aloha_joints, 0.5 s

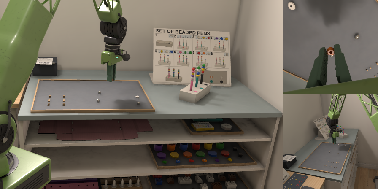R joints 2 31 117 0 32 88, 740 -19 85, 0 0 -100, -100 0 0, 16. Torso joints 547. Base. Camera -543 -702 579, 86 36 -35, 41 -91 8
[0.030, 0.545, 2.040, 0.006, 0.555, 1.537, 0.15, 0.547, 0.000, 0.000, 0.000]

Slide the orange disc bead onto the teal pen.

[0.137, 0.586, 1.822, -0.005, 0.733, 1.423, 0.13, 0.547, 0.000, 0.000, 0.000]
